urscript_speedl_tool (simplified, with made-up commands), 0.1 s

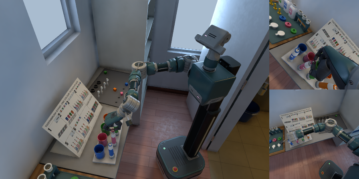R -105 838 586, 0 100 0, -99 0 -12, 7, tips 18 31 107, 18 61 108, 7 44 67, -10 42 60, -22 40 54. Base. Camera 1002, 2 66 75, 100 -2 0

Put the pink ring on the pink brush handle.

speedl(in_tool([0.001, -0.002, 0.045, 0.00, 0.00, 0.00]), a=5)
rq_move(244)
set_thumb([0.000, 0.000, 0.000])
set_index([0.000, 0.000, 0.000])
set_middle([0.000, 0.000, 0.000])
set_ring([0.000, 0.000, 0.000])
set_little([0.000, 0.000, 0.000])
set_base([0.000, 0.000, 0.00])
